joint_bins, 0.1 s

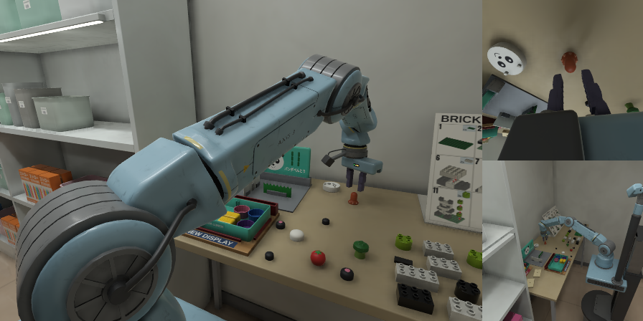R joints 21 66 21 50 -44 79 4, 735 -163 59, 0 0 -100, -50 -87 0, 27. Torso joints 523. Base. Camera -58 -221 367, 84 46 -30, 47 -88 -3

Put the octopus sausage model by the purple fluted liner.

128 129 128 130 129 124 130 96 128 128 128 128
